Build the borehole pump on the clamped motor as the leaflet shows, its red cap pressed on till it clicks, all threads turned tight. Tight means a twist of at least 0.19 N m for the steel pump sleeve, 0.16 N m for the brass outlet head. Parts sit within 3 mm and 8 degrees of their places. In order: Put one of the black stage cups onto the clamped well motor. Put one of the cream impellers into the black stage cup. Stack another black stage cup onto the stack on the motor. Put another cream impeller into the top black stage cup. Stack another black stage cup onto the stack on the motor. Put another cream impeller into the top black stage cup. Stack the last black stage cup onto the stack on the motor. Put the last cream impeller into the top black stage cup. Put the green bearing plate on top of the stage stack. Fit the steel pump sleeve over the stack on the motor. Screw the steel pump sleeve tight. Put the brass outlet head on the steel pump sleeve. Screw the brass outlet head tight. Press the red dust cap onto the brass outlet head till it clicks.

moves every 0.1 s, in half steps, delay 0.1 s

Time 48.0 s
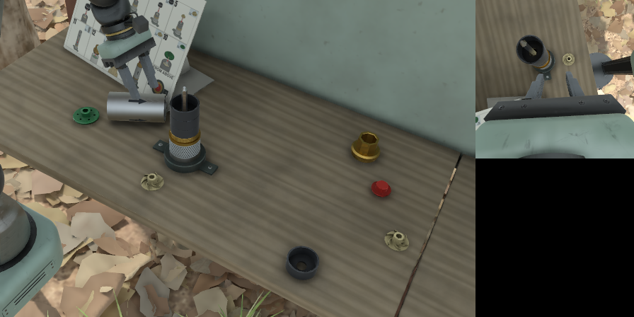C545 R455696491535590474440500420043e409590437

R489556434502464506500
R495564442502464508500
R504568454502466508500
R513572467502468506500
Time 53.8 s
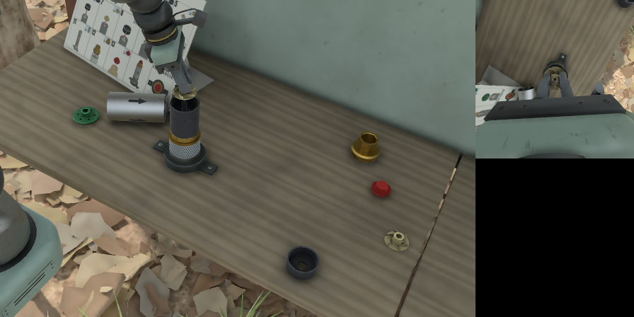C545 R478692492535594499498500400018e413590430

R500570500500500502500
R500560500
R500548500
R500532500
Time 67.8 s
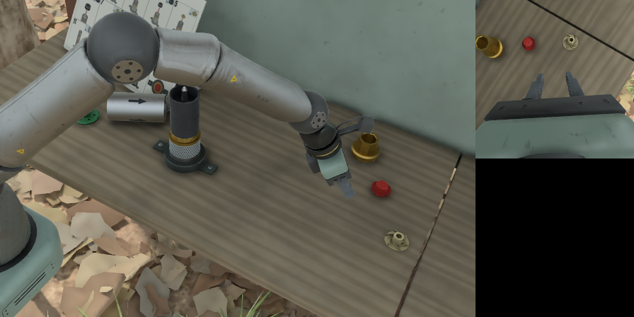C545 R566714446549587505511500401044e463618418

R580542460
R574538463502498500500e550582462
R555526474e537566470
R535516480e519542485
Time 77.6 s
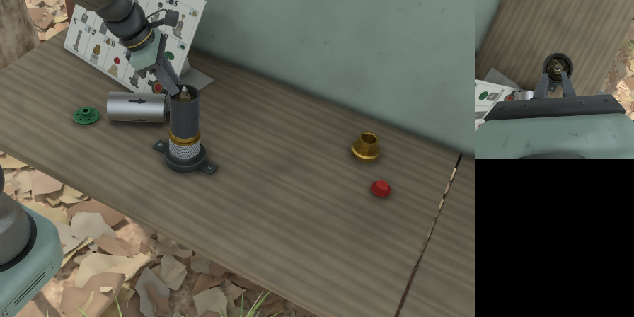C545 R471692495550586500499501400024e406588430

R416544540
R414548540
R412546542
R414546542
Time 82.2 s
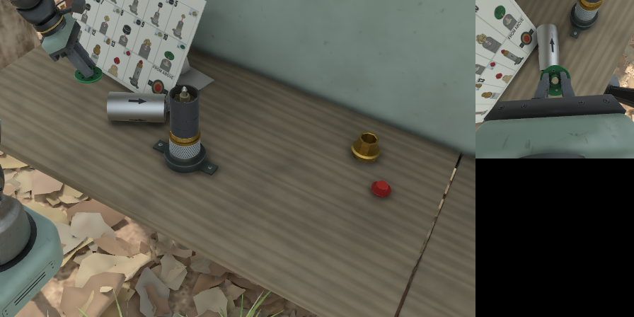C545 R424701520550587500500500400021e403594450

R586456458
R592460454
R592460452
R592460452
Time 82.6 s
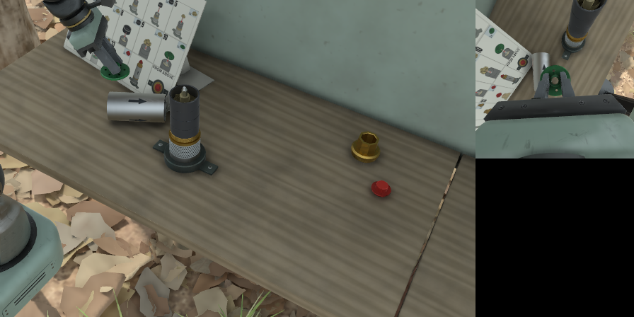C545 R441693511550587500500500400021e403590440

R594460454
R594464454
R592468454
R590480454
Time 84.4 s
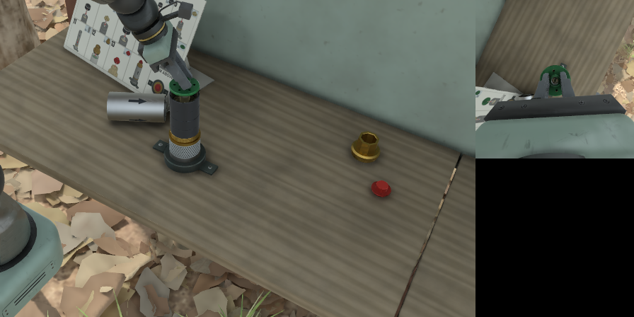C545 R479687492550587500500500400021e406588429

R500528498
R500536500
R500532500
R500528500
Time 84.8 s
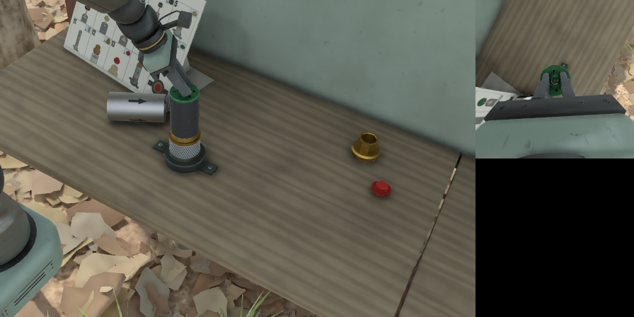C545 R479691492551586501501501400021e408589430

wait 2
R500524500
R500522500
R500516500
R500510500
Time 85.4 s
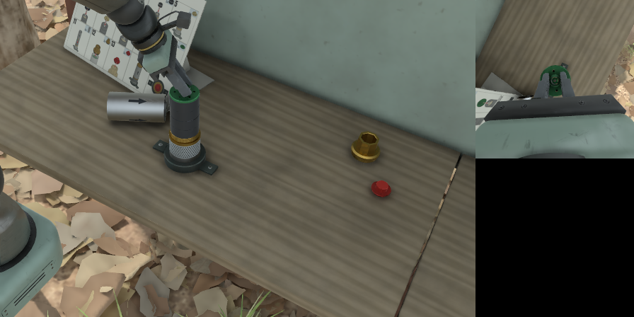C545 R479691492551586501501501400021e408589430

R500506500
R500502500
hold
hold
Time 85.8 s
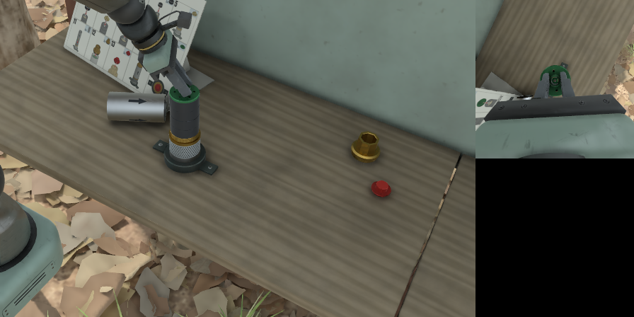C545 R479691492551586501501500400021e408589430

R500502500500500502519
hold
hold
hold
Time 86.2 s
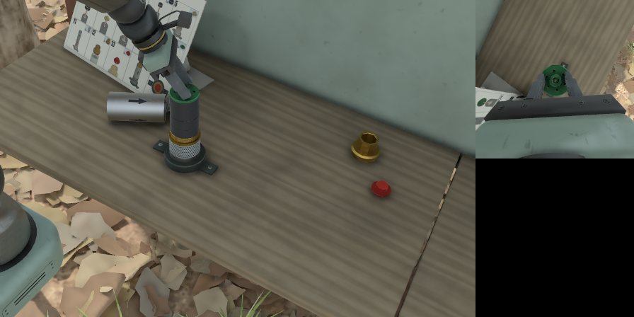C545 R479691492550586501501500400040e408589430

hold
hold
R498490498
R492478500
R484466505500500502500
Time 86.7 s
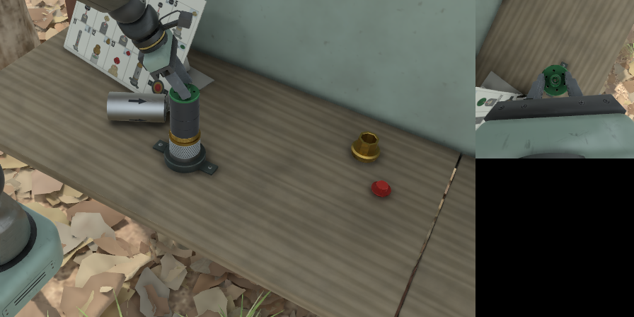C545 R479690492550587501501500400040e407589430

R474462511500500504500
R469470519500500508500
R463486528498500510500
R462514538499500514500
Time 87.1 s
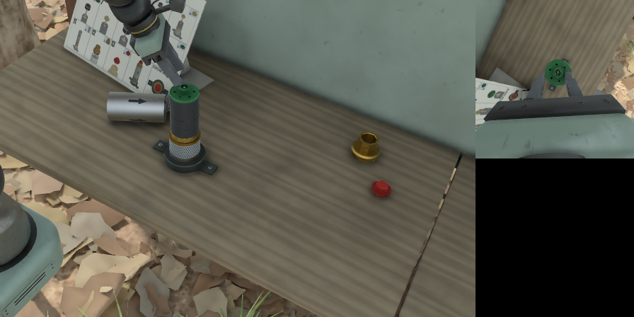C545 R473683495547588501501501400040e404587427

R458534548501500518540
R454552554499500520540
R453564558499500522540
R451570562501498524500
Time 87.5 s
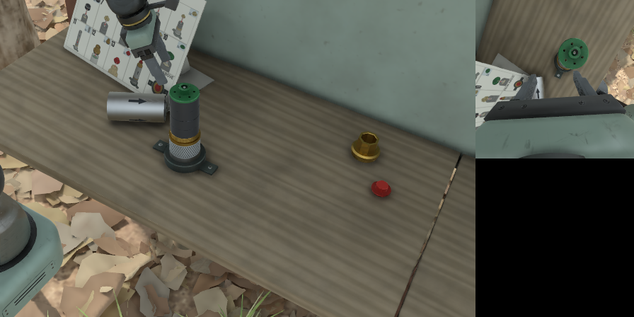C545 R464689504536593500501500400080e409590434

R451570560501498524500
R451570560499500524500
R453570560499500524500e551542558
R458572552501500522500
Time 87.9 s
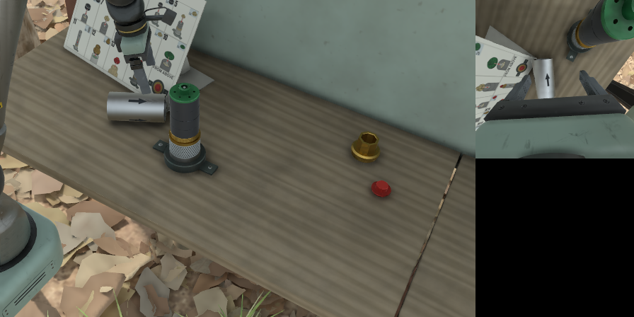C545 R453705518518598500501500400098e418596447

R468572539501500522500
R479560523501500516500
R492542508500500510500
R498518500500500506500
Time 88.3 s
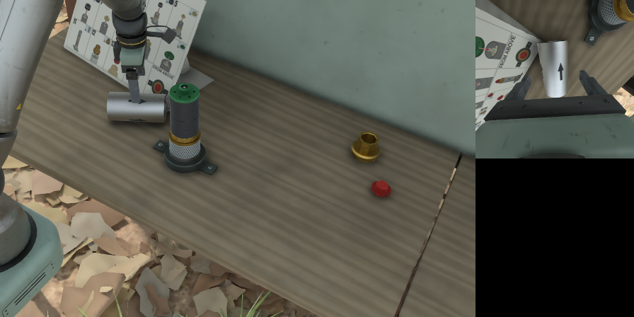C545 R446720527503600500501500400098e428606458

R500506500
hold
hold
R500514500
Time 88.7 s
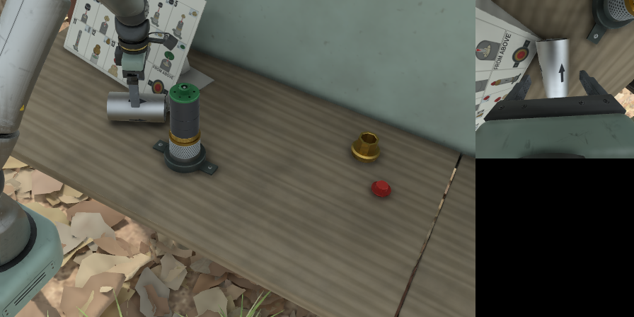C545 R446722527500600500501500400098e430607458

R500530500
R500554500
R500570500
R502562500
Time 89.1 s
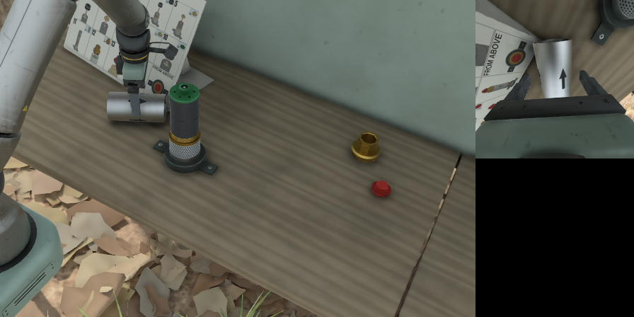C545 R446731527500600500501500400098e431610461

R502540500
R500518500502500500500
hold
hold
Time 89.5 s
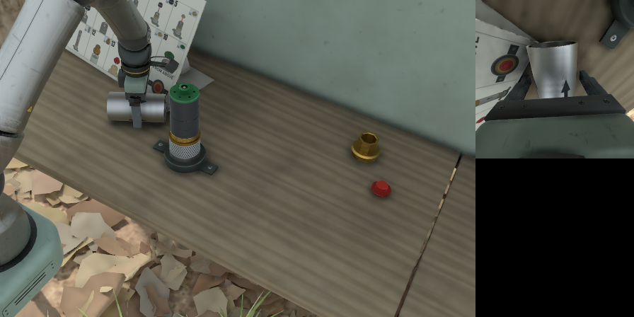C545 R446739527500600500501500400098e434615466

hold
R500500500500500500461
hold
hold
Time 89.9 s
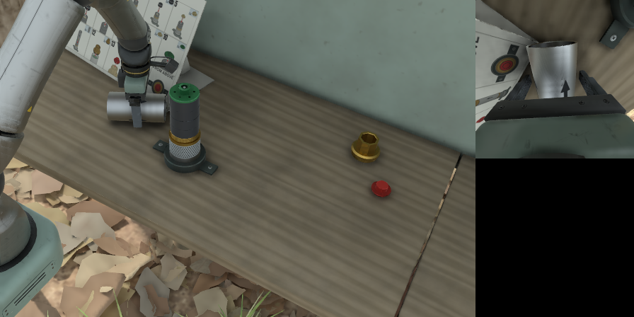C545 R446739527500600500501500400080e434614466

hold
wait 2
R500490500
R500476500500500498500
R504454496500500492500
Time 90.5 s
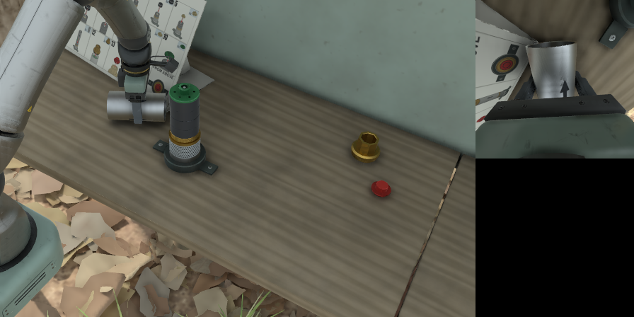C545 R446737527500600500501500400072e434614465

R510436492499500486500
R515428485501500476500
R521426483501500468500
R521424481500500464500
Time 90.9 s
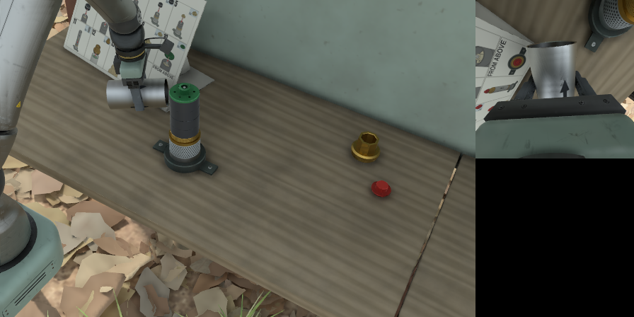C545 R449722524518598501501500400072e422604459

R525424479500500462500
R525424479500500462500
R525424479500500462500
R525424479500500460500
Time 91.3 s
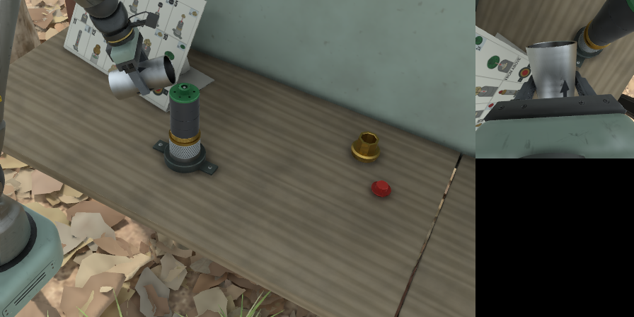C545 R454708520542591501501500400072e412598453

R523422477500500460500
R523422479500502460500
R523422477498502462500
R523422479498500462500
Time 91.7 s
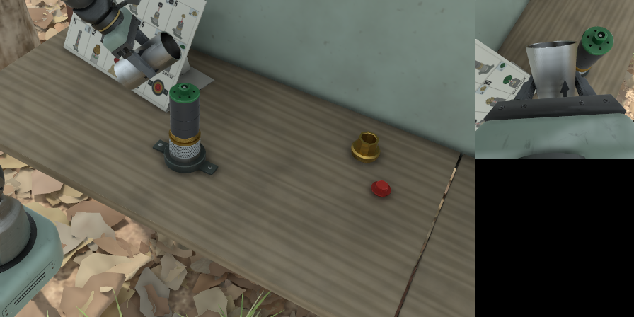C545 R459691515567574501501500400072e403593446

R523422477500500460500
R523424477500500460500
R523432475500500462500
R529444471500500462500
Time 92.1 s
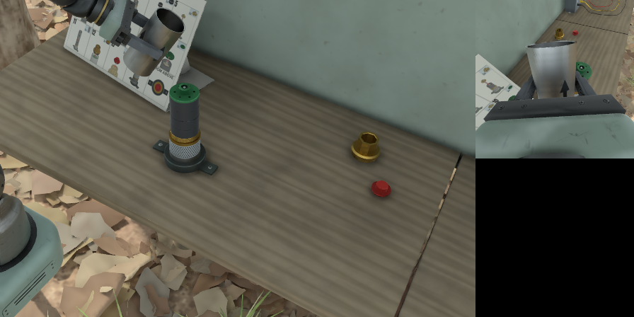C545 R464674510586552501501500400072e398590439

R534458464500500460500
R540472458500500460500
R544484454500500462500
R546496452500500464500
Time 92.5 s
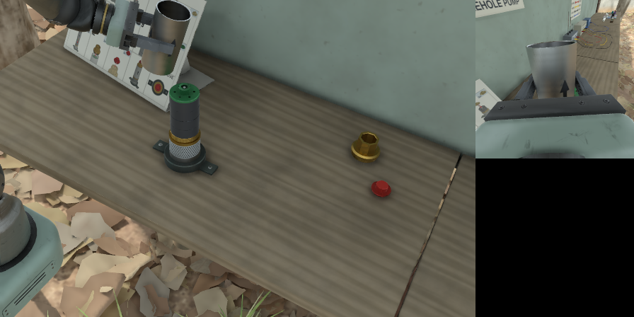C545 R474666501598521501501500400072e398590438

R544504452501500466500
R532504463499500474500
R519502477499500484500
R510500490500500492500
